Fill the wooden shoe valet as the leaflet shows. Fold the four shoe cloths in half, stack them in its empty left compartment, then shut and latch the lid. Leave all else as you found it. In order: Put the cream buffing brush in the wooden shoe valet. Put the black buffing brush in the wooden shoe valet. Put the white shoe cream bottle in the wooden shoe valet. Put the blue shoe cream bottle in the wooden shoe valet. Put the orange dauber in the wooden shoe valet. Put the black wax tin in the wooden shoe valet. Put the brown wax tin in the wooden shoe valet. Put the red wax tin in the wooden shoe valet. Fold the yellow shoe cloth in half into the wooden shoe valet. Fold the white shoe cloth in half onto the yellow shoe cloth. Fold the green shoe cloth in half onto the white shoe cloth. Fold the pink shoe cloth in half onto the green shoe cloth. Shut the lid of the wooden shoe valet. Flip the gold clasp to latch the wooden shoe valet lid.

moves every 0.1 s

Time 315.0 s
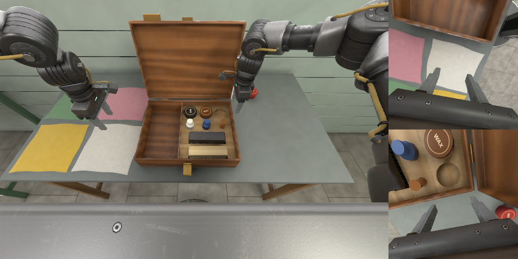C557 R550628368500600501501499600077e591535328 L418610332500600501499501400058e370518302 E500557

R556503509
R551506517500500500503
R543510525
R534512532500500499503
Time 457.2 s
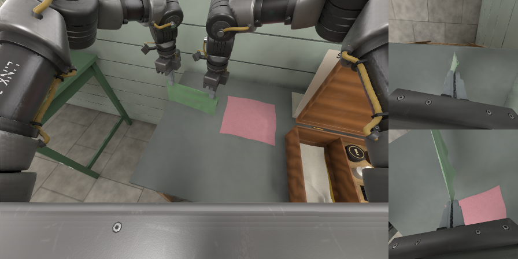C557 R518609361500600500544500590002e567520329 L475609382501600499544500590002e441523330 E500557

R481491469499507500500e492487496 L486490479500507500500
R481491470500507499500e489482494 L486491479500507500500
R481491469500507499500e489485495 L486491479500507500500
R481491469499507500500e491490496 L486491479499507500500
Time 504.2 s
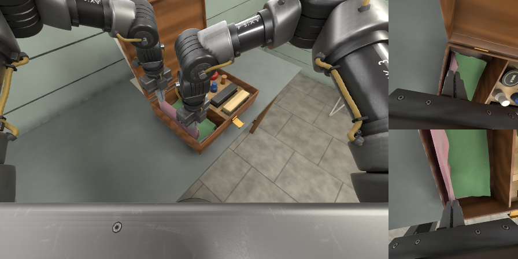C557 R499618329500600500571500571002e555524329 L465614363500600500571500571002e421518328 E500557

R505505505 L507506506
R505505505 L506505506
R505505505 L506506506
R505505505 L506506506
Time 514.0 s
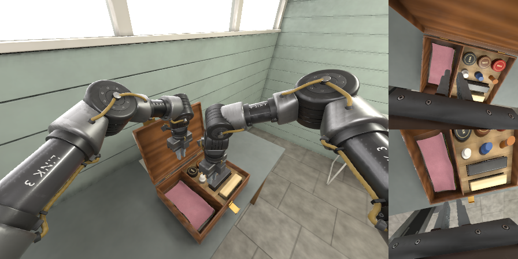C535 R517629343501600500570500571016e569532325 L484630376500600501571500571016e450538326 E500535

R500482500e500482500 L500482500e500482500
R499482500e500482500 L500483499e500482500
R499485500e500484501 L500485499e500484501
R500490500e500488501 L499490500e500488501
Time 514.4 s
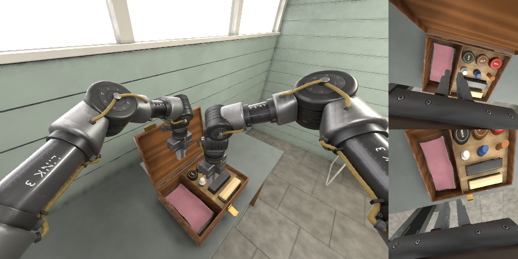C535 R517630343500600500570500571016e569534326 L484631376500600500571500571016e450540326 E500535

Re500494501 L499496500
R500499500 L500500500
hold
hold
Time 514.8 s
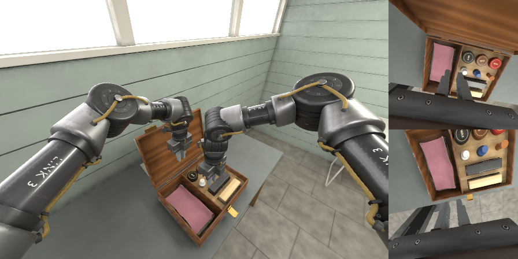C535 R517632343501600500570500571016e568534326 L483632376500600500571500571016e450540326 E500535

hold
R501500499501500501500 L499497496499496498500
R502502499 L499496492498491497503
R504504498502500502500 L498494488498487495500
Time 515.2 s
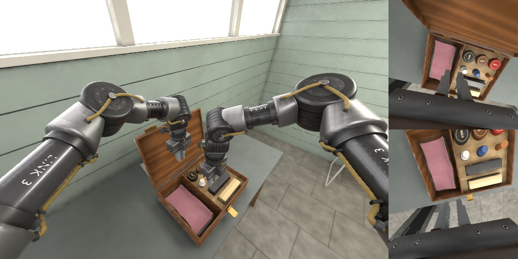C535 R517632343499600501570500571016e569534326 L483631374503600499565499576019e447539326 E500535

R505506498503500503500 L498493485497484494500
R507508496504500504500 L497492485496482493500
R508509495504500505497 L497492484495481493500
R511511495505500506500 L497493484495481493500
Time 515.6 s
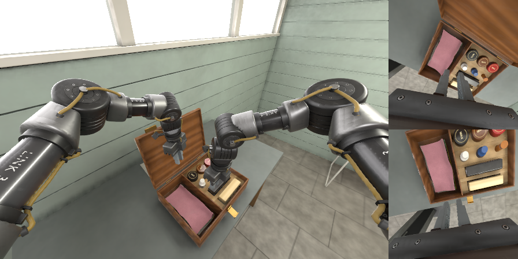C535 R520635341493600507570500571016e577537326 L482628368513599496543498591019e435538327 E500535

R512513495506500506500 L498493485495482494503
R514515494507500507486 L498493485495482494500
R514515494508500508500 L497492485495482494500
R516516494508500508500 L496492485494482494500
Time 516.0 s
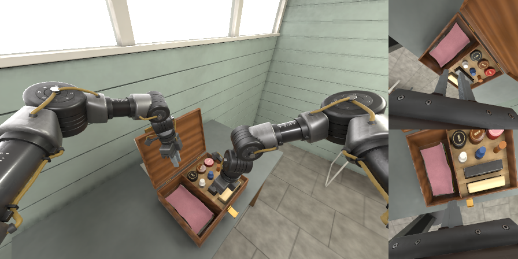C535 R526642339483597517570500571000e589543324 L481625362523597494518502598022e422539327 E500535

R516517493508500508500 L496492486494482494503
R517518492509501509500 L496492487494482494500
R518519492509500510500e543526484 L496492487493482494500
R519519492510500510500e547532477 L496492487493482494500
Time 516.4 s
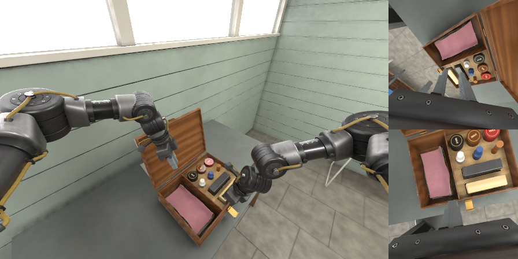C535 R532648336473592527571500571000e605553319 L479622357532595493495509599025e410542325 E500535

R519519492510500510500e550538471 L496492487493482494503
R519519491510500510500e550541464 L495492488493483494500
R519519491510500511500e549539458 L494492489492483494500
R520519491510500511500e546538453 L494491490492483494500
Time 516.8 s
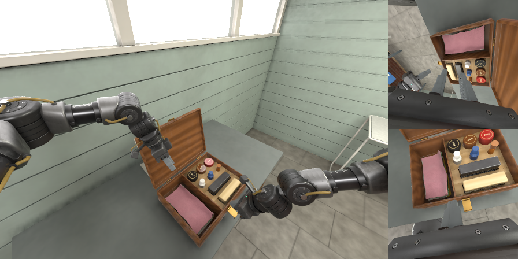C535 R541657332459582541571500571000e625568305 L477618352542590492469522592028e399545322 E500535

R519518492510500510500e539538451 L494492490492483494503
R519518492510500510500e532535452 L493492491492483494500
R519518492510500510500e526530455 L492491492492482494500
R518518492510500510500e519525461 L492491492491483494500
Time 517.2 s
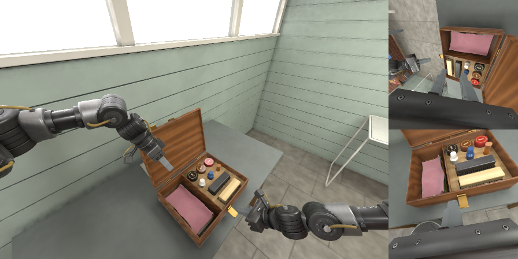C535 R547664329451572549571500570000e638582287 L474615349550586494452534581031e389548317 E500535

R517516492510500510500 L492491493491483494503
R516515493510500509500 L492491494491483494500
R516515493509500508500 L490492495491483494500
R515513494508500508500 L489492496491484494500
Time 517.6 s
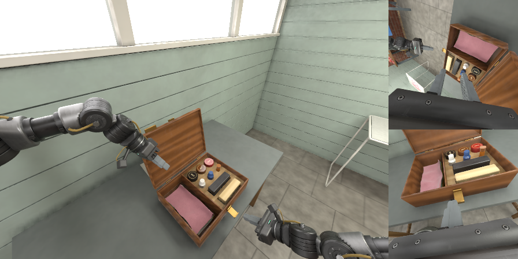C535 R554671326443558558571500570000e642590275 L471612346558581497437548562034e380552312 E500535

R513512494507499507500 L489491497490484494503
R511511494506500506500 L490491497490484494500
R510510495505500505500 L489491498490484494500
R508508496505500505500 L489491499490484494500
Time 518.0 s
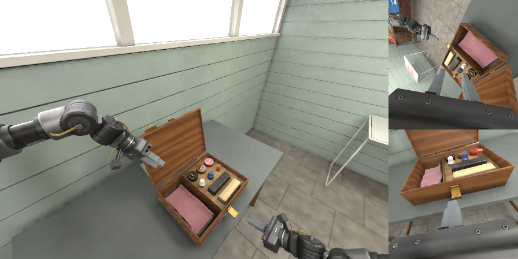C535 R560675324438548562571500571000e642595269 L467608345565576500430560539037e372555306 E500535

R507506497504500504500 L488491500490484493503
R505504498 L488491501490484493500
R503502499501500501500 L488492501490486494500
R501501499501500501500 L492495501493491496500
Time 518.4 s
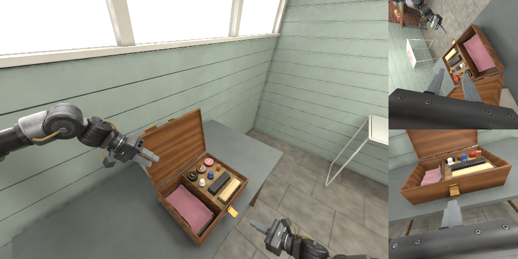C535 R562677323436543564571500571000e642597268 L462605346571570505430570514040e366558300 E500535

hold
hold
hold
hold
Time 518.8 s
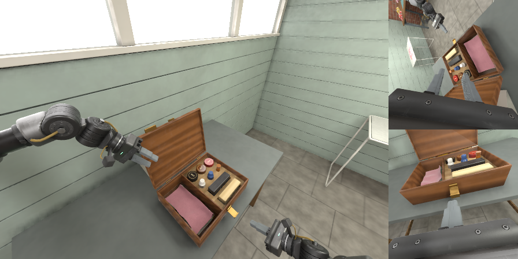C535 R562677323436542564571500571000e642598267 L461604346572569505431572510040e364558299 E500535

L495496500496494497500
L490493502492487495500
L487491503490485493500
L487492504489485493500
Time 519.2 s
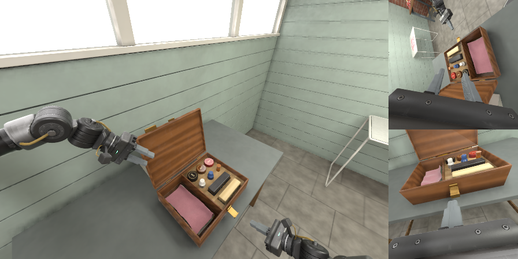C535 R562677323436542564571500571000e642598267 L457602347576564510436576491040e361560295 E500535

L487492504489485492500
L488492505489485492500
L488492506489485492500
L488493506488486492500
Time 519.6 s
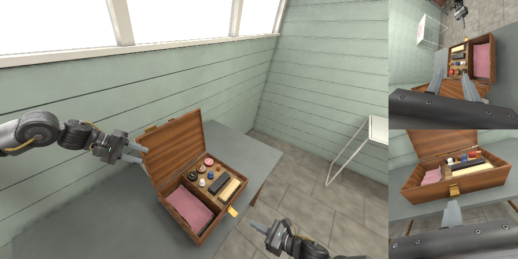C535 R562677323436542564571500571000e642598267 L452599349580558517450579466040e357562289 E500535

L488493507488486492500
L489494508489486492500
L489494509489486492500
L489494509489486491500
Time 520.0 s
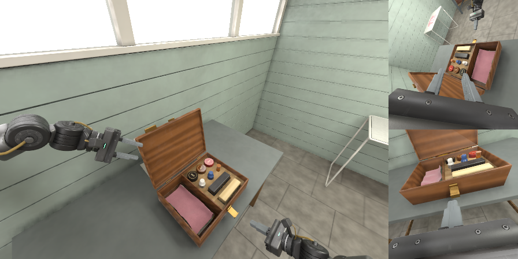C535 R562677323436542564571500571000e642598267 L447596352582552524468576444040e354563284 E500535

L490495509488486491500
L490495509488486490500
L491495510489487490500
L491496510489487490500
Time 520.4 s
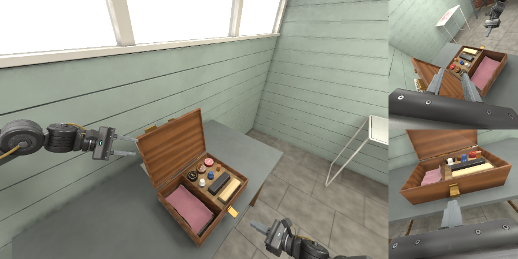C535 R562677323436542564571500571000e642598267 L443594356583545532490569428040e352566281 E500535

L492496511489487490500e496500493
L493497511488487490500e497502494
L493497512489488490500e498504495
L493498512489488489500
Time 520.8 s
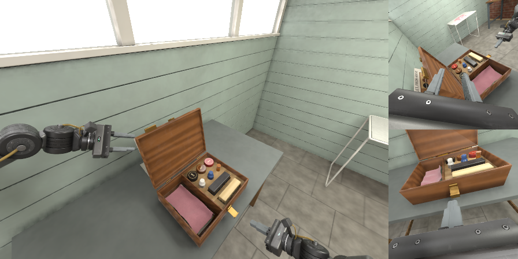C535 R562677323436542564571500571000e642598267 L440593361583539540513555418040e350566278 E500535

L493498513489488489500
L494499512488488488500
L495498513489488488500
L495499513489488488500
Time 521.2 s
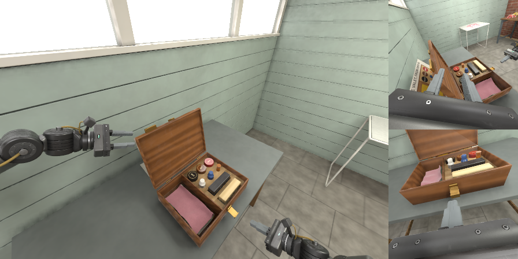C535 R562677323436542564571500571000e642598267 L438592366581533548535537414040e350569277 E500535

L496499513489489488500
L496500513489489488500
L496499514489489487500
L495499514490489487500
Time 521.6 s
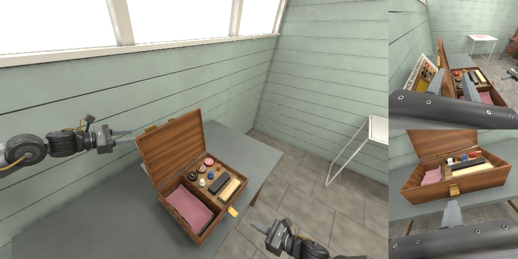C535 R562677323436542564571500571000e642598267 L436592372579527556554516417040e351572277 E500535

L496500514490489486500
L496500514490490486500
L497501514490490486500
L497500514490491487500
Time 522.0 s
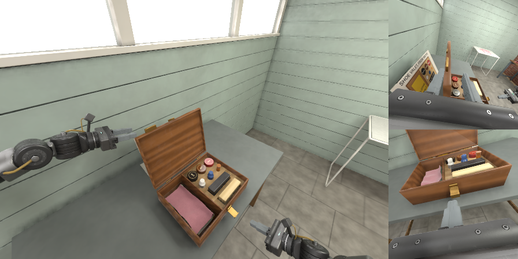C535 R562677323436542564571500571000e642598267 L435592378575520563566492425040e352576278 E500535

L497500512492492488500
L497500509494494491500
L499500504497497495500
hold
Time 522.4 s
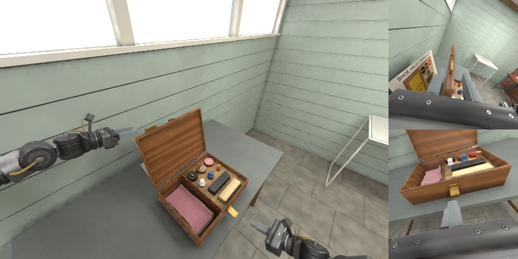C535 R562677323436542564571500571000e642598267 L434592381572517567569479431040e353579279 E500535

hold
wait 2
L503502503500499500497
L507504507500499500493
L512506511
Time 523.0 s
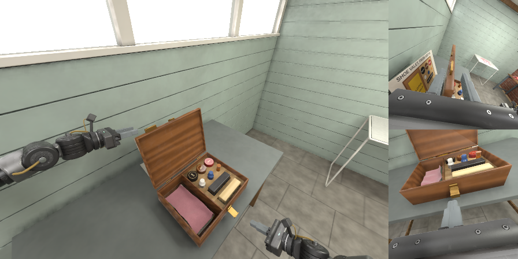C535 R562677323436542564571500571000e642598268 L435593382572517567570479431033e354580280 E500535

L515507515500500500496
L516508516
L515508515
L513506512
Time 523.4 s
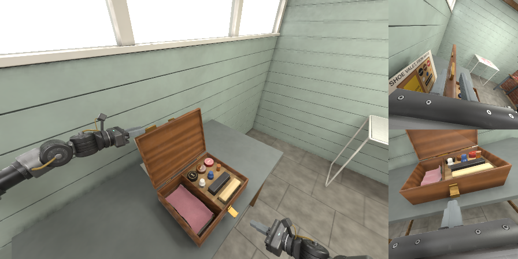C535 R562677323436542564571500571000e642598267 L441595387572517567569479431029e359583286 E500535

L512504511500500500496e510502512
L511503510e509501511
L511503510e509501511
L509504508
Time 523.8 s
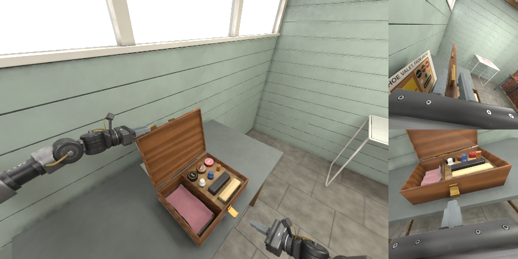C535 R562677323436542564571500571000e642598267 L446598393572517567569479431025e364584291 E500535

L507502506
hold
hold
hold
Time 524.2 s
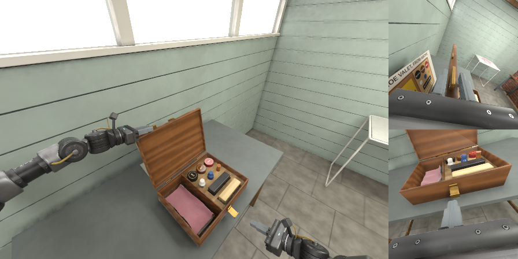C535 R562677323436542564571500571000e642598267 L448598394572517567569479431025e365585293 E500535

L500500500500500500495
hold
hold
L500500500500500500495
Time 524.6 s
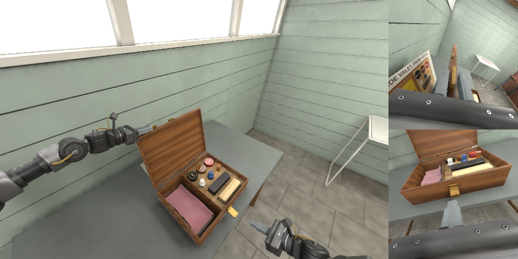C535 R562677323436542564571500571000e642598267 L448598394572517567569479431020e365585293 E500535

hold
L500500500500500500495
hold
L500500500500500500497
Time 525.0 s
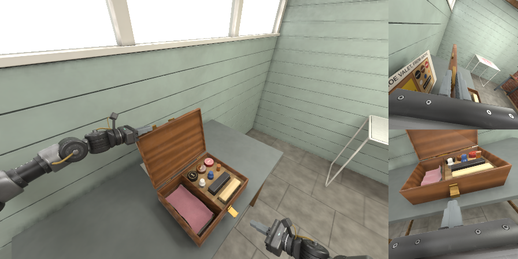C535 R562677323436542564571500571000e642598267 L448598394572517567569479431010e365585293 E500535

hold
hold
hold
L500499500500500500497
L500499500500500500505
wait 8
L503497497502500500500
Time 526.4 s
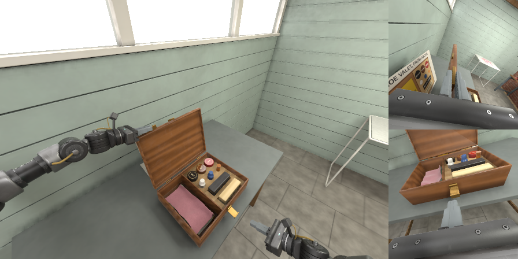C535 R562677323436542564571500571000e642598267 L448598394572517567570479431008e365585293 E500535

L506496494503500501500
L509495491504500502500
L512495488504500504500
L515495485505500505500
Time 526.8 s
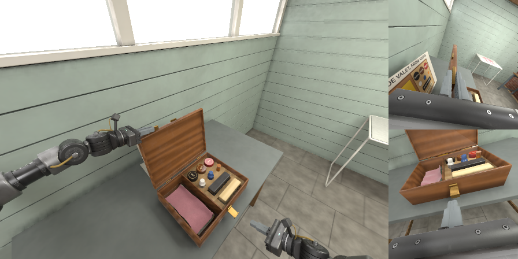C535 R562677323436542564571500571000e642598267 L451597391571517568570485431008e365585292 E500535

L517494483506500505500
L519495481507500506500
L521496479507500507500
L521497478507500507500
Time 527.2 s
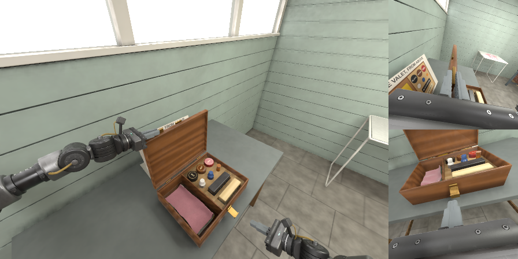C535 R562677323436542564571500571000e642598267 L460595382569517570571499430008e364586291 E500535

L521499478507500507500
L521500479507500507500
L521501479507500507500
L521502478507501507500
